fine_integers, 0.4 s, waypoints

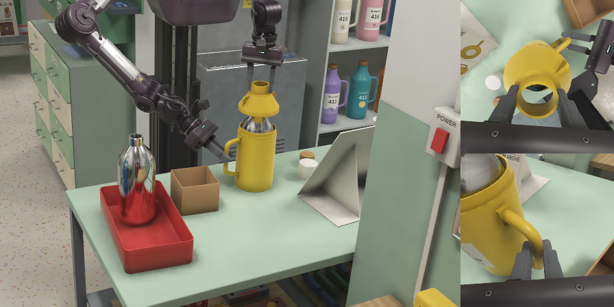R 498 -79 113, 61 58 -54, 69 -73 0, 13. L 491 18 312, 0 -1 -100, -64 -77 0, 50. Base. Camera 1995 -845 924, -80 42 -43, 44 90 5
49781,-7893,11259,-23030,-9148,-12602,1333,49127,1802,31241,29491,-10720,72,4959,0,0,0

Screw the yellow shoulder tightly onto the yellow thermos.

49781,-7903,11264,-23038,-9213,-12644,49,49098,1836,26891,29503,-10723,25,3561,-4,3,-2
